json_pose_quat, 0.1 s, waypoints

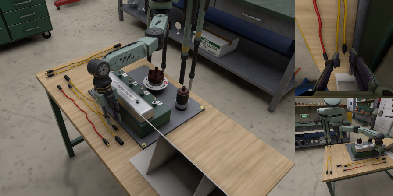R 935 162 61, 9 26 -96, -94 33 0, 31. Base. Camera 1499 670 864, -64 -38 -67, -52 86 1
{"arm": {"position": [0.935, 0.162, 0.061], "rotation": [0.113, -0.573, 0.808, 0.079], "gripper": 0.031}, "base": [0.000, 0.000, 0.000]}

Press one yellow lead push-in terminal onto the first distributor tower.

{"arm": {"position": [0.934, 0.163, 0.031], "rotation": [0.095, -0.573, 0.811, 0.068], "gripper": 0.021}, "base": [0.000, -0.001, 0.000]}
